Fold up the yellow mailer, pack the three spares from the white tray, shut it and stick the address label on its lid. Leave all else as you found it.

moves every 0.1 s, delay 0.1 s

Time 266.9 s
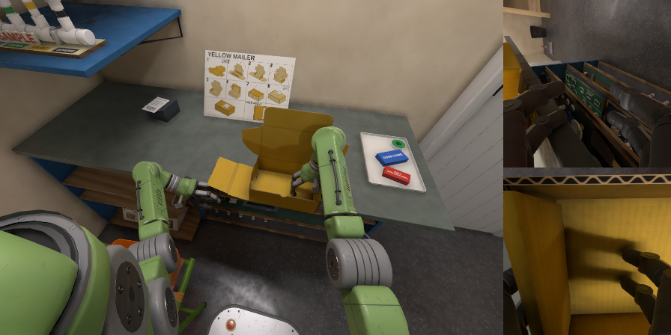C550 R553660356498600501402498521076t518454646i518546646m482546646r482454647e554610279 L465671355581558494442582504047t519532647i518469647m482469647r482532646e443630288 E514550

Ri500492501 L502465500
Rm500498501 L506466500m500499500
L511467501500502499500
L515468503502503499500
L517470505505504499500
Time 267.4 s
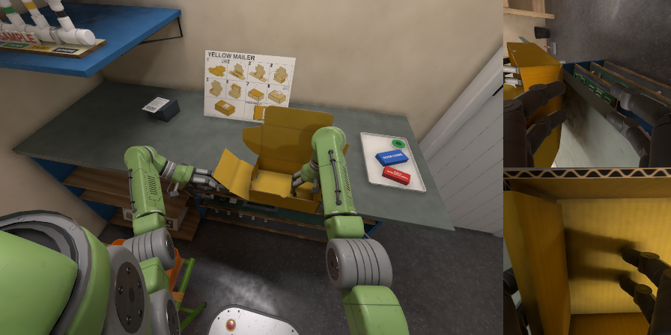C550 R553660356498600501402498521076t518454646i518546647m482546647r482454647e554610279 L468653356582558493443582506047t519532647i518469647m482469647r482532646e445622288 E514550

L520473507505504499500m500498500
L524476510501504500500
L527480513497504500500
L529483514495504500500m500498500
Ri500493501 L530487513496504501500i500499500m500499500
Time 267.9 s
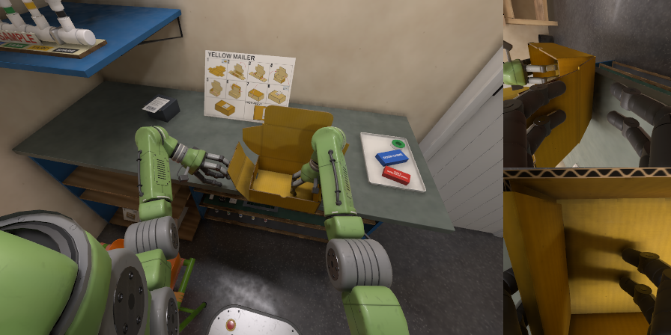C550 R553660356498600501402498521076t518454646i518546647m482546647r482454647e554610279 L481641362581557487444582511047t519532647i518469647m482467647r482532646e448615295 E514550

L531490512499504501500m500501500
L531494511500503500500i500498500m500501500
L530498509
Ri500493500 L529502505
Rm500498500 L526505501501500500500
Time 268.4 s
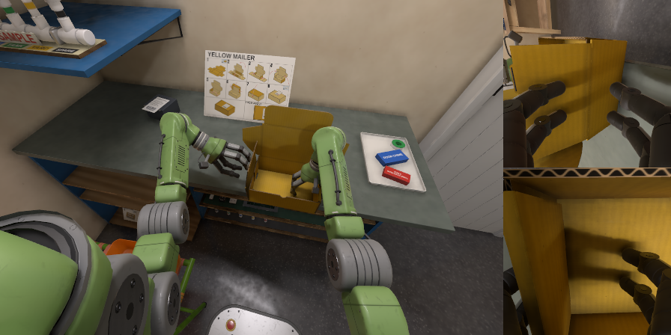C550 R553660356498600501402497521076t518454646i518546647m482546647r482454647e554610279 L498640367580557482444582512047t519532647i518468647m482469646r482532646e453614302 E514550

L522506498501500502500
Rm500499500 L519506496502500506500m500499500
L516506496503499511500
L511505497504499517500m500498501
Ri500494501 L508505497504500520500
